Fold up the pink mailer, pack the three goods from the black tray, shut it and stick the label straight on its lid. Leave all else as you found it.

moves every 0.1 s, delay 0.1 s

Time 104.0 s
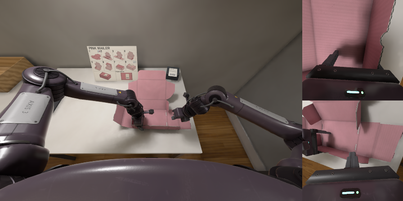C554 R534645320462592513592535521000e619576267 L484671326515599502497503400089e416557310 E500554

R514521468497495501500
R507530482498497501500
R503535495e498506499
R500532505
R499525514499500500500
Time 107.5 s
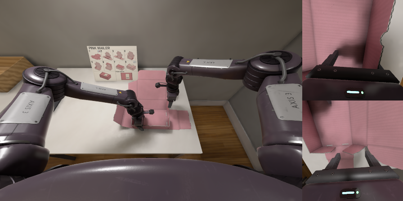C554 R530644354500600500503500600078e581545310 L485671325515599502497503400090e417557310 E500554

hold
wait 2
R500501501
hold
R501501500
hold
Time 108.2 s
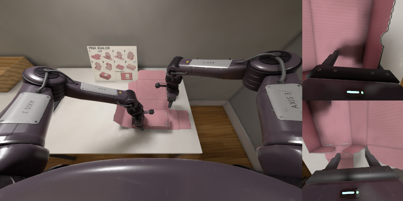C554 R530645354501600500503500600078e580545310 L484671325515599502497503400090e416557310 E500554

hold
R499511500
R499520499
R499519495
R499511492
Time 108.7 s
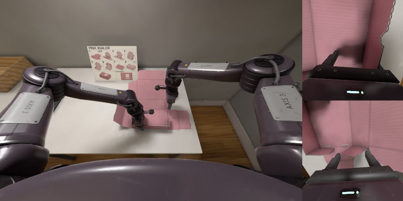C554 R530650353501600500503500600078e580548310 L484671325515599502497503400090e416557310 E500554

R500504488
R500499485
R500499482
R500501481
R500502480
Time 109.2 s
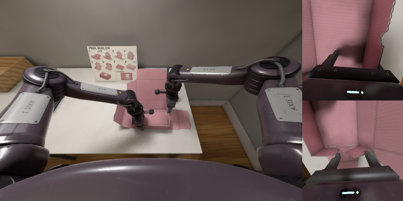C554 R530651346501600501503499600078e583549309 L484671325515599502497503400090e416557310 E500554

R500504480
R500506482
R500507483
R500509486e502503500
R500510490e499502501
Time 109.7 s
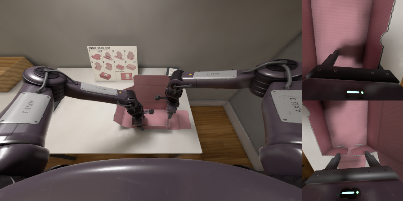C554 R529652337501600501503499600077e587549307 L484671325515599502497503400090e416557310 E500554

R500512491
R500515491 L500509498
R500516491 L500500497
L500487496
L501469496
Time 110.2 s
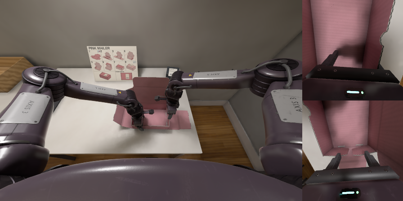C554 R529652336501600501503499600075e587549307 L484670324515599501497501400090e416557309 E500554

L500457497
L498453498499496500500e488472495
L495452501498491500460e487472493
L491455504497483500460e486478491
L487460506495474501460
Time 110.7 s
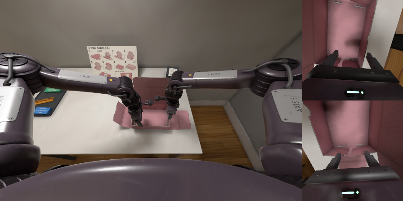C554 R529651335501600500503500600075e587548306 L482644324516599500511498401090e408542305 E500554

L482465508494465501500
L477471509494460500465
L470478511494458498500e471498480
L465486512495459495500e469501475
L458494513497461493500
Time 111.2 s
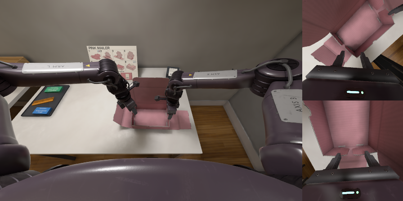C554 R529652335501600500503500600075e587549306 L468630330519598502574487434050e393540295 E500554

L453501514498463491500
L451505514499465489500
L451509514501467489500
L454514514504473488500
R501516493500500501500 L459520515508480488500
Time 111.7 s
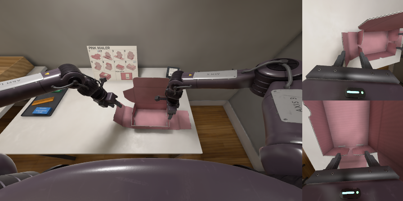C554 R530652335501600500503500600075e588549306 L445633337531594516595471486045e377546275 E500554

L468527514511486489500
L477533512513491490500
L490537511512494492500
L499536510510496495500e502509506
L503523506507498498500e503504510
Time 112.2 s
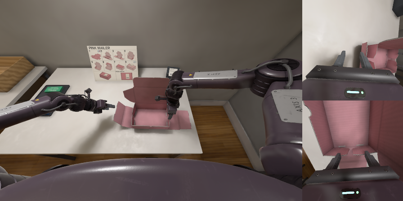C554 R530652336500600499502501600075e588549307 L431650344543581540589454499045e371554259 E500554

L504507502e502502506
hold
L502500499
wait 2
L502500500
L503499500
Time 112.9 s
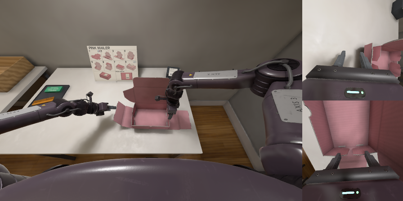C554 R530652336500600499502501600075e588549306 L432653345543579544588453498045e371555261 E500554

hold
hold
hold
L512507500
L523513500
L528510500
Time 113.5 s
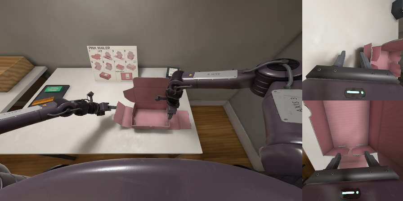C554 R530652336500600499503501600075e588549307 L435655346543579544588453498045e373556265 E500554

L529503500
L530497499
L531492498
L532490498
L532490499500501500500e509499518
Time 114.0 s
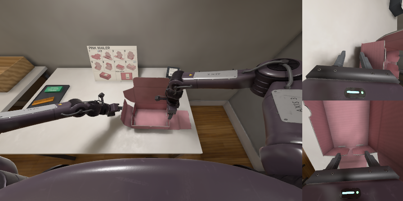C554 R530652336500600500503500600075e588549307 L451655345543579545588453498045e376558272 E500554

L533490499
R501516493500500500494 L533491499
L531494499
L530498499500500501509
L526505498499501504500
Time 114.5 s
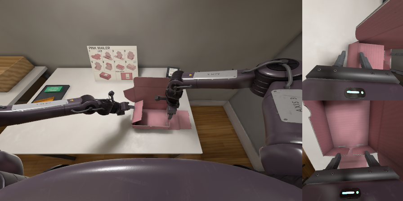C554 R530652336501600500503500600076e588549307 L465651345543579545588453498044e380559279 E500554

L521512498499501506505
R503515494 L511517499500500509500e518504522
R503516494 L504520499500500512488
L498520500500500515500
L494519500500500518466
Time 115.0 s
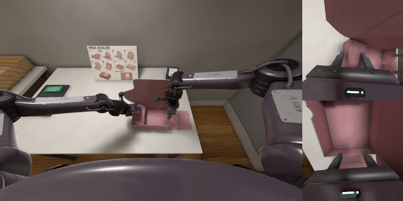C554 R529652335500600501502499600067e588549307 L474656345532583545594465497053e388561290 E500554

L492516500500500519500
L494514499500500518500
L496515499500500514500e524505517
L495514500500500509481e517503511
L496508500500500505500e510504505
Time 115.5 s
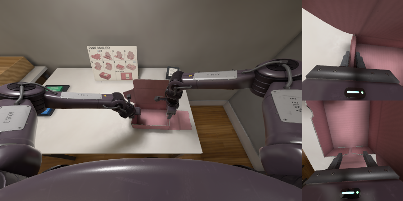C554 R528653335500600501502499600067e587549307 L470665344504589545600497497013e402564301 E500554

Le503504501
hold
L498503499
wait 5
L499507499500499500509
L499511499
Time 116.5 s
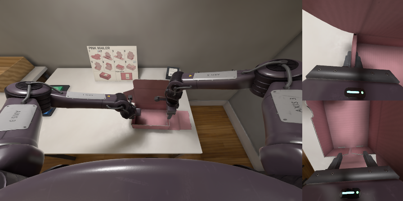C554 R529653335500600501502499600067e588549307 L469666345502589546600500496009e403564302 E500554

L499515499
L499519499500500500500
L500517500
L500519500501501500509
hold
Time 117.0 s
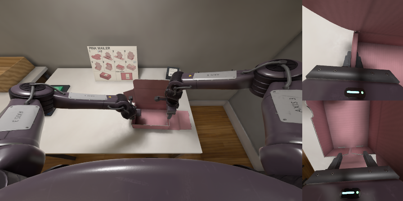C554 R529653336500600501503499600067e587549308 L470669345502590544600500497010e404566303 E500554

L500518501
hold
hold
hold
hold
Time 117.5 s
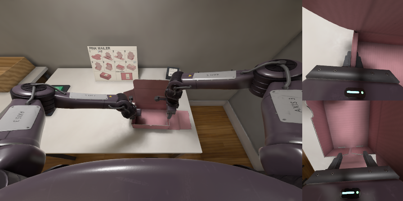C554 R529653337500600501503499600066e587550308 L470669345501590543600500497010e404566303 E500554

L500511502504500500520e502502501
L500506502
L501500502
L501493502
L501475502
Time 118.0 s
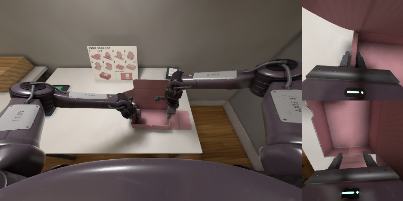C554 R529652336500600501502499600066e588549307 L469668344501590543600500497030e404565302 E500554

R504514494 L502457500502500499500e491479498
R505506494499502500500 L506453498499500500500e498476503
R506497493499505500464 L511461495495500500480
R509491492499512501500 L520474489490501499500
R512487493499520502500 L527489484486501498470
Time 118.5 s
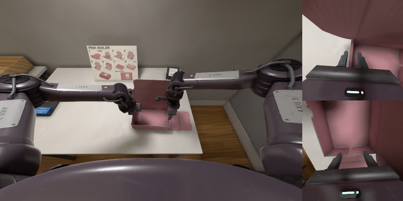C554 R530651333500600499508501600069e591548304 L473648342502592540600499496030e404555302 E500554

R517490491499529503500 L529508482484501496500
R521495490498536504500e528503483 L528524483484502494500
R522497490498540504500e528505480 L520536487488502493500
R524499491498540504500e528506477 L512542492493501494500e506522499
R528503493497539503500e526507476 L504540496497501496500e507518499
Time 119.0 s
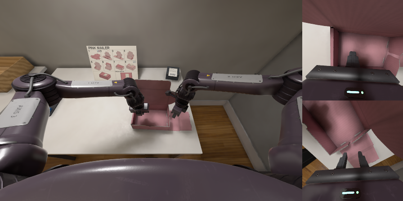C554 R539647329493600499559505581030e602549296 L485655335511598516599490495000e410561306 E500554

R532508498497539503500e523507476 L501533498
R537514503497538503500 L499527498
R539518506496535502500 L500519499
R536523506496529502500 L499513499
R529526506497523501500
